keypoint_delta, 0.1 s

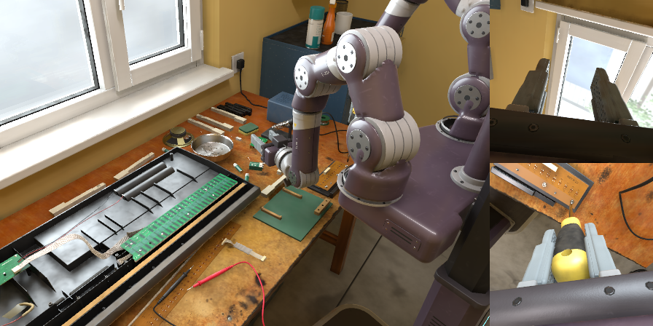R 372 599 1111, -1 100 0, -8 0 100, 32. L 77 620 1031, -44 6 90, -90 0 -44, 50. Base. Camera 1553, 2 57 82, 100 -4 0

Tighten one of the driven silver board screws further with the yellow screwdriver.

R490500488503501532499501466 L500500500 B500500500
